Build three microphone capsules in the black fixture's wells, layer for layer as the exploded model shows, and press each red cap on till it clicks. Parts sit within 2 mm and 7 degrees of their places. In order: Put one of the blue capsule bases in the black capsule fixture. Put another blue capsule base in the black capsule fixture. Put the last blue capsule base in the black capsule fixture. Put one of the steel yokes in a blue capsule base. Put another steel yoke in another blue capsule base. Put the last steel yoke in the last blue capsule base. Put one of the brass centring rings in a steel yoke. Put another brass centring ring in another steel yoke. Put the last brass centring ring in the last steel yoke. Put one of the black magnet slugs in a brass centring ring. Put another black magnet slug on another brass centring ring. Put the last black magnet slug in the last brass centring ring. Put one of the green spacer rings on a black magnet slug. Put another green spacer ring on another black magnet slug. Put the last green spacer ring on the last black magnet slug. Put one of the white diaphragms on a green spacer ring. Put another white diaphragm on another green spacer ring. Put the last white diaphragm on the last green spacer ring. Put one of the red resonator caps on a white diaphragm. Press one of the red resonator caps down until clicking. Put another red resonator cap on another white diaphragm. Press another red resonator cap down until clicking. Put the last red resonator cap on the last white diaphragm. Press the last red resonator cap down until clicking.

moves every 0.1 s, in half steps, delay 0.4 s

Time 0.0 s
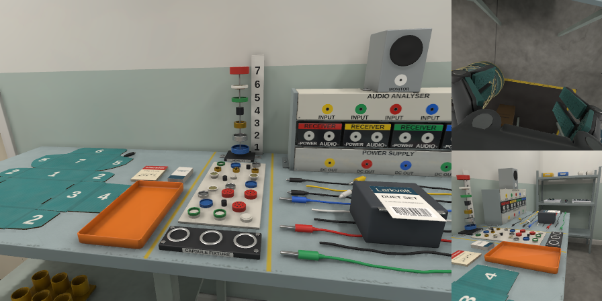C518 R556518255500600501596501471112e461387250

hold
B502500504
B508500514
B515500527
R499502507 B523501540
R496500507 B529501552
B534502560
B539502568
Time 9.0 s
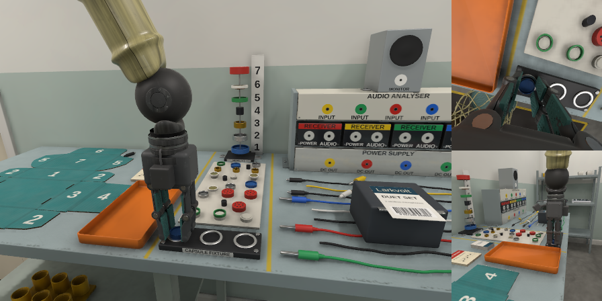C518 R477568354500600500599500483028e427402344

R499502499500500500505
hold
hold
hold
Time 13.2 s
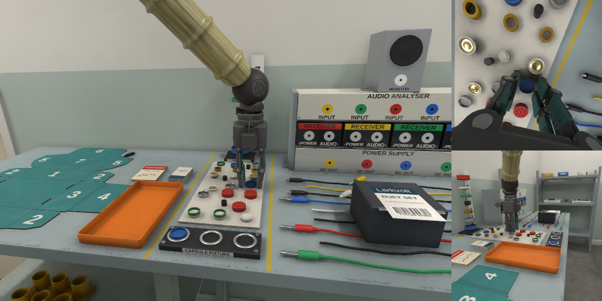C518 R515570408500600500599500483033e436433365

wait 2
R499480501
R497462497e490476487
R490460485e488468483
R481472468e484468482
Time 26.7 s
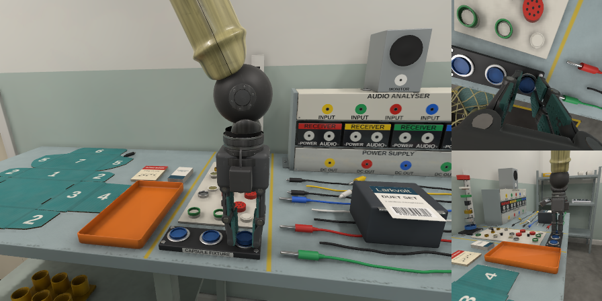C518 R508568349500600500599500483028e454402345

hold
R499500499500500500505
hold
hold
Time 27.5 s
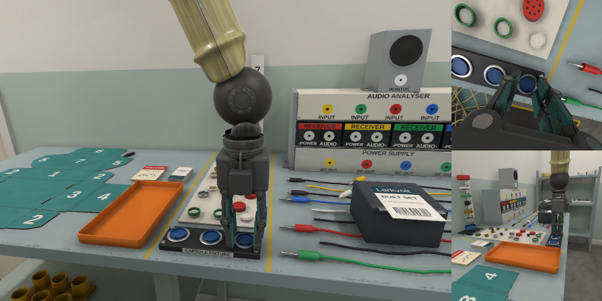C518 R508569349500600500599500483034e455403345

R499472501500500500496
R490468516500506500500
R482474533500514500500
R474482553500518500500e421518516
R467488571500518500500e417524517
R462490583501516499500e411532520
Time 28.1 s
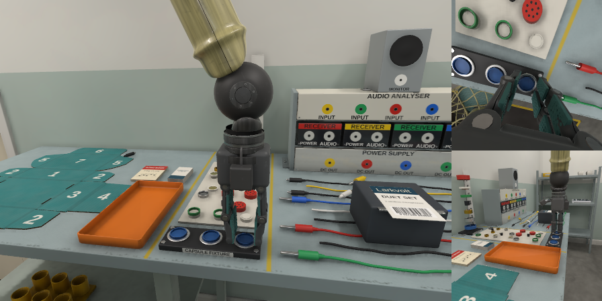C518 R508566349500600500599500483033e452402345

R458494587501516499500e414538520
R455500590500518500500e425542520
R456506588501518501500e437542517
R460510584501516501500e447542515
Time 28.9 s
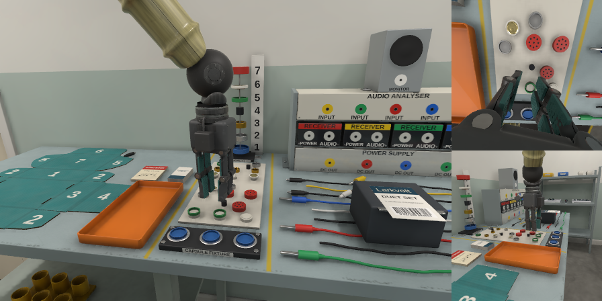C518 R493561379500600499591500459030e417414352

R490508519501508501500
R496502507
hold
hold
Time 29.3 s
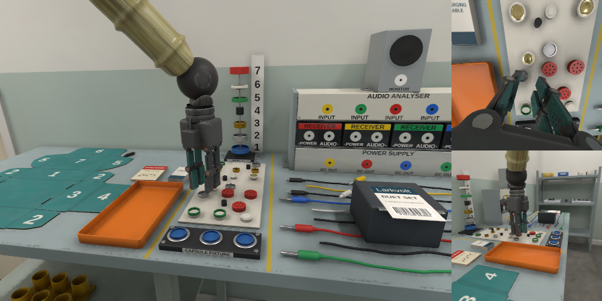C518 R487564393501600499585499448030e409423355

hold
R500500500500502500500
hold
hold
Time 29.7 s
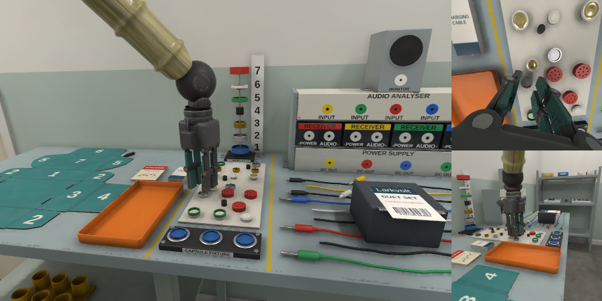C518 R485565396500600500584500445030e408425356

R500508497
R499518496
R500522497
R500518500
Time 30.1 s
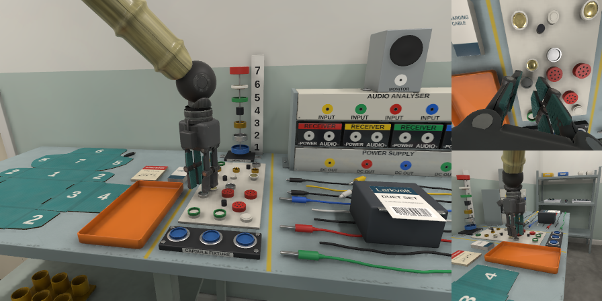C518 R485565396500600500583500444030e408425356

R500510500
R499502499
hold
R499498499501500499492
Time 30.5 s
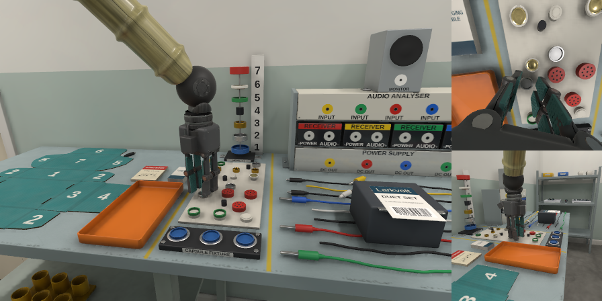C518 R485569396500600500583500444030e408427357

R500500500
hold
hold
hold
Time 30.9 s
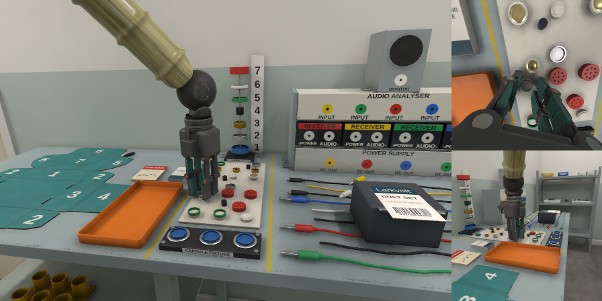C518 R485570395500600500583500444030e409428358

hold
R500480500
R497462497500498500500e495474485
R493462482500488500500e498464479
R489472462500480500500
R485482444500476500500
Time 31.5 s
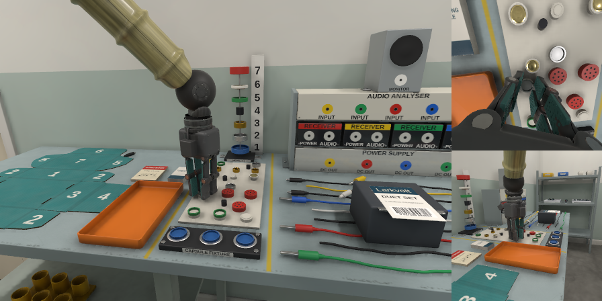C518 R485570395500600500583500444024e408428357

R479488427499474501500
R477494417499474501500e512450470
R477500420500476500500e521452473
R482506432500476500500e524462478
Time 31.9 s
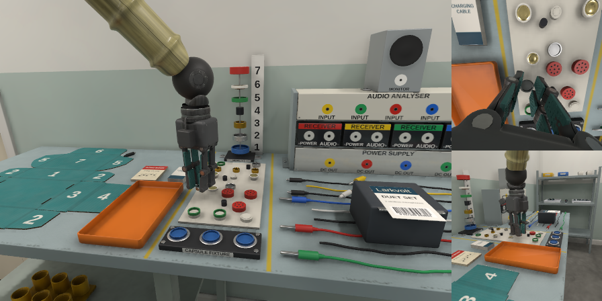C518 R484563391500600500587500451024e408421353

R486508448497476500500e524472484
R491506466497482500500e520482491
R494504480500488500500e513490496
R497502489500494500500e504496499
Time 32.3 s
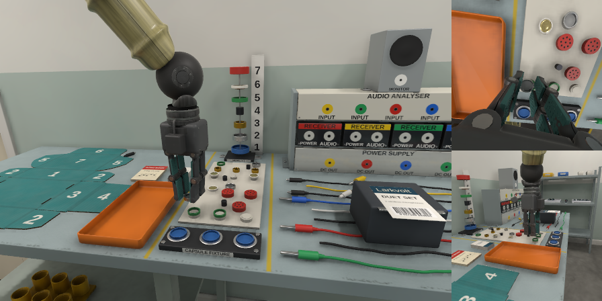C518 R480562375500600501595500469024e410410347

hold
hold
hold
hold
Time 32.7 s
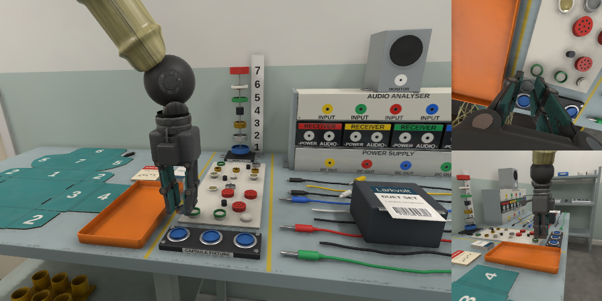C518 R477563367500600501598500483024e415405344

R500500486
R499500472
R499502460e524482493
R499504455e530482492
R499506460e530486495
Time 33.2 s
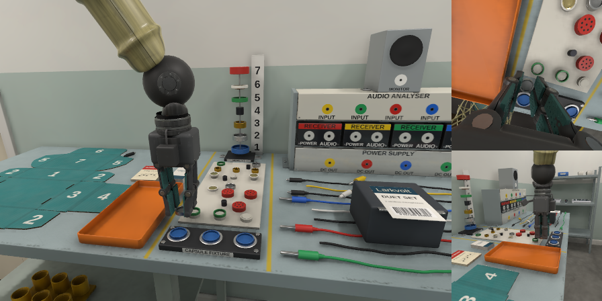C518 R477563366500600500599500483024e415405344

R498506470e523494497
R498506482e517496500
R500508492e513502504
R500508500e509504506
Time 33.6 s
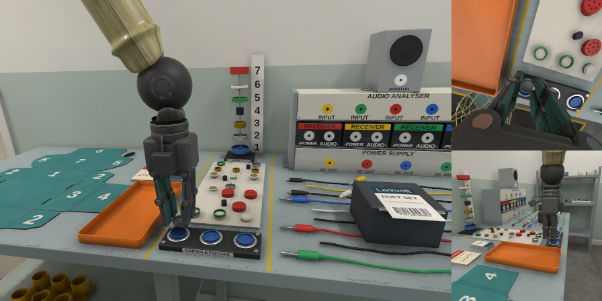C518 R477564357500600500599500483024e420402343

R500508500e507504504
R500506500e507504504
R499506499e507504504
Re503502503
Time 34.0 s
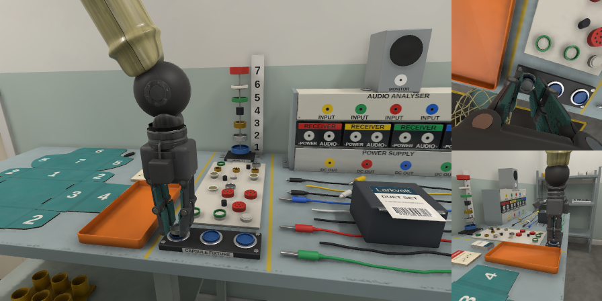C518 R477566354500600500599500483024e424401343

hold
R500500500
hold
hold
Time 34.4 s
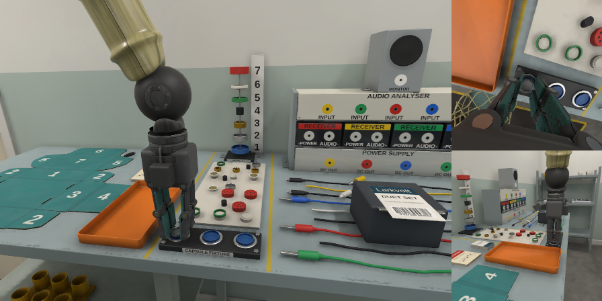C518 R477568354500600500599500483024e426402344

hold
hold
R499502501
hold
hold
R500502500500500500505
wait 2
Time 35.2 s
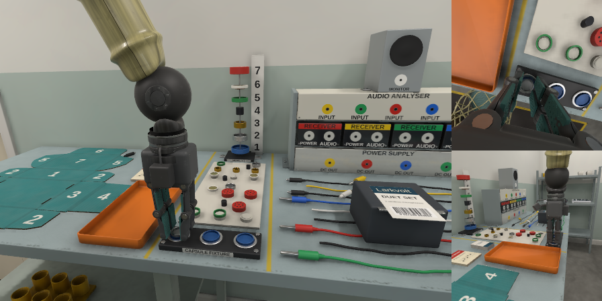C518 R477568354500600500599500483024e426402344

hold
hold
hold
R500486500
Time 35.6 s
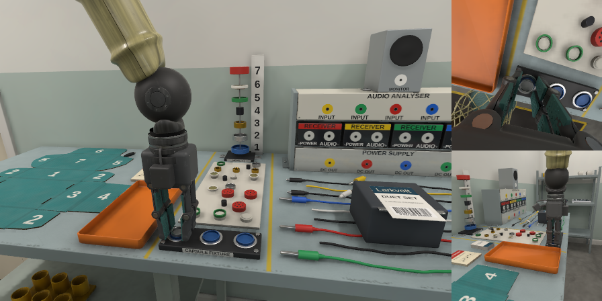C518 R477568354500600500599500483029e426402344

R500472503e476488485
R506470517e472496489
R516478535e473510502
R528488557e476524516
R537492577e482534524
R543496588e492542531
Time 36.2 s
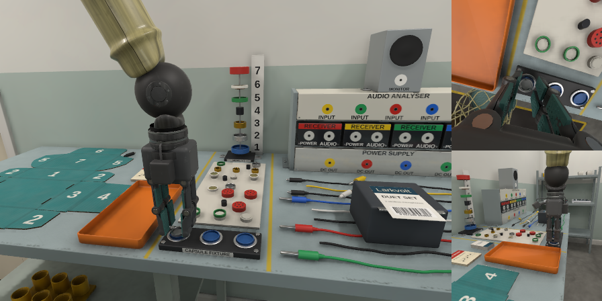C518 R477565355500600500599500483029e423401342

R546496594500500500500e502546535
R547500598e508548538
R546504597e516548538
R545508591e522548538
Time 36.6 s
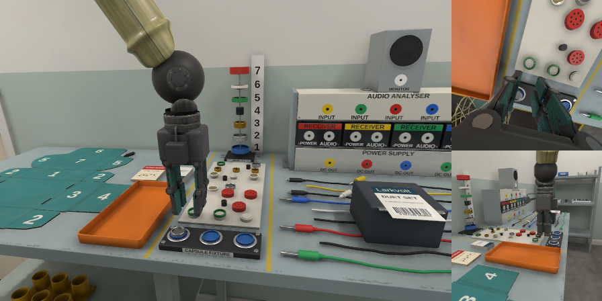C518 R483562366500600500599500483029e418405345

R541512584e525548535
R534516569e525542529
R525516552
R516512535
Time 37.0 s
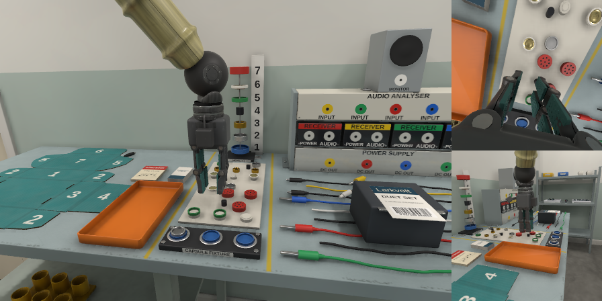C518 R493562387500600499599500483029e419416353

R507506521
R503502508
hold
hold
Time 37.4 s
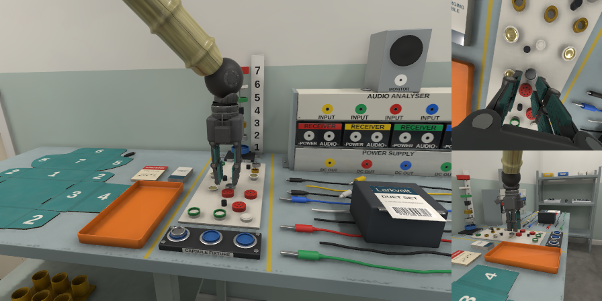C518 R501565403500600499599500483029e424425360

hold
hold
R500508497
R500518497
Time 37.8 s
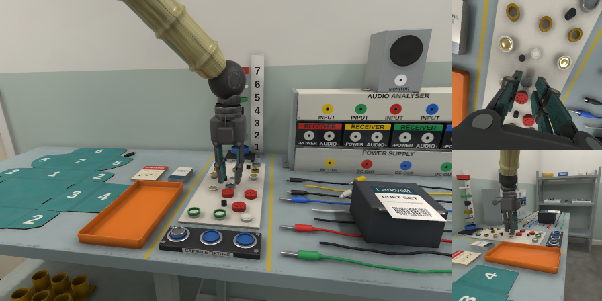C518 R502566406500600500599500483029e424427361

R499520499
R500516500
R499508499
R499502499
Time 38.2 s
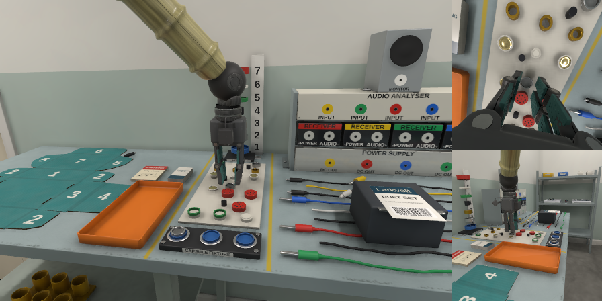C518 R502567405500600500599500483029e425427361

hold
R500500500500500500493
hold
hold
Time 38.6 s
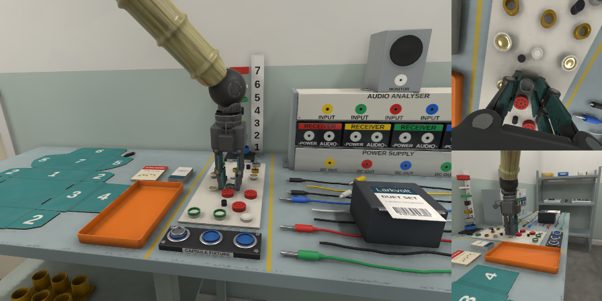C518 R502570405500600500599500483029e425430362

hold
hold
hold
R499480499e500484492
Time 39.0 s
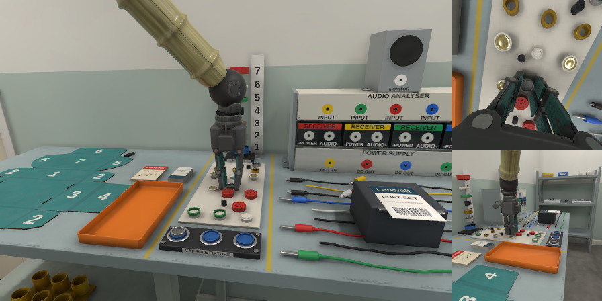C518 R502570405500600500599500483024e425430363

R499462496
R495460482
R491472461
R486482439e493460476
R482486424e494454472
R477490408e497452469
